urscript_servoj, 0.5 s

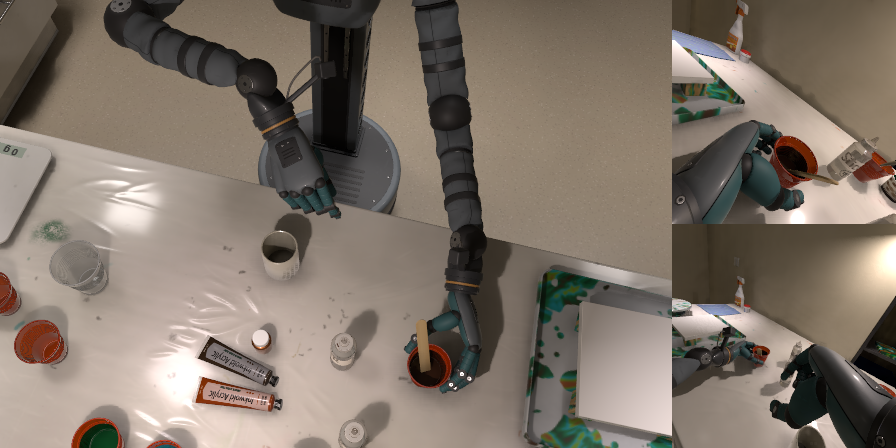R joints 88 20 -83 96 54 -48 70, 504 127 956, 6 48 -87, 89 38 27, 20, tips 15 23 124, 15 71 126, 7 44 74, -10 40 66, -22 39 59. L joints 37 22 4 50 43 -23 43, 683 343 791, 73 -52 -44, -58 -82 1, 70, tips 15 -4 124, 21 -89 126, 4 -89 125, -12 -89 122, -27 -88 109. Torso joints 632. Camera 937 224 1798, -42 -9 -90, -24 97 2
servoj([1.5338, 0.3534, -1.4453, 1.6824, 0.9480, -0.8393, 1.2188]) # right
rq_move(203) # right
set_thumb([0.015, 0.023, 0.124]) # right
set_index([0.015, 0.071, 0.126]) # right
set_middle([0.007, 0.044, 0.074]) # right
set_ring([-0.010, 0.040, 0.066]) # right
set_little([-0.022, 0.039, 0.059]) # right
servoj([0.6483, 0.3754, 0.0622, 0.8736, 0.7533, -0.4055, 0.7586]) # left
rq_move(70) # left
set_thumb([0.015, -0.004, 0.124]) # left
set_index([0.021, -0.089, 0.126]) # left
set_middle([0.004, -0.089, 0.125]) # left
set_ring([-0.012, -0.089, 0.122]) # left
set_little([-0.027, -0.088, 0.109]) # left
set_torso([0.632])

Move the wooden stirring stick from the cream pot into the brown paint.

rq_move(202) # right
set_index([0.015, 0.071, 0.125]) # right
set_little([-0.021, 0.039, 0.059]) # right
servoj([0.4370, 0.4834, 0.1759, 1.2274, 0.7483, -0.5924, 0.8773]) # left
rq_move(28) # left
set_thumb([0.015, 0.003, 0.124]) # left
set_index([0.021, -0.097, 0.126]) # left
set_middle([0.004, -0.098, 0.125]) # left
set_ring([-0.012, -0.097, 0.122]) # left
set_little([-0.028, -0.098, 0.106]) # left
